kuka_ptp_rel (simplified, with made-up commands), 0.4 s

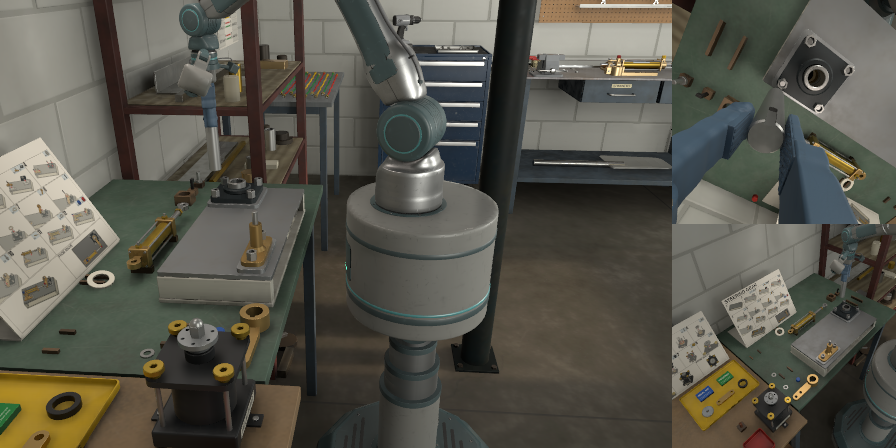R joints 20 23 97 0 60 -38, 541 -182 1087, -1 0 -100, -32 95 0, 31. Torso joints 207. Base. Camera 69 1198 1441, 10 -91 -41, -99 -11 0

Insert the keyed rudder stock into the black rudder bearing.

PTP_REL {A1 -0.98, A2 -2.67, A3 5.25, A4 0.05, A5 -2.27, A6 15.28}
GRIP(0.0)
